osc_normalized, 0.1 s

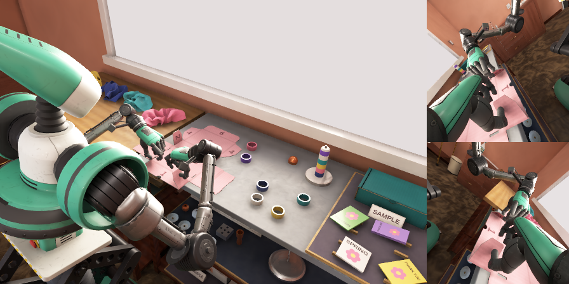R 426 -39 834, 0 25 -97, -1 97 25, 19, tips 18 22 109, 17 70 108, 6 43 74, -10 40 66, -21 39 59. L 429 78 833, 1 -25 -97, -1 97 -25, 19, tips 18 -23 108, 17 -70 108, 6 -44 74, -10 -40 66, -21 -39 59. Base. Camera -201 -716 1590, 65 52 -56, 63 -78 0

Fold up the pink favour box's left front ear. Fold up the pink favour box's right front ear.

[0.001, -0.001, -0.035, 0.004, -0.004, 0.001, 0.60, -0.004, 0.005, -0.007, 0.000, 0.000, 0.000, 0.000, 0.000, 0.000, 0.000, 0.000, 0.000, 0.000, 0.000, 0.000, 0.003, -0.001, -0.036, -0.007, -0.002, 0.000, 0.60, 0.000, 0.000, 0.000, 0.000, 0.000, 0.000, 0.000, 0.000, 0.000, 0.000, 0.000, 0.000, 0.000, 0.000, 0.000, 0.000, 0.000, 0.000]
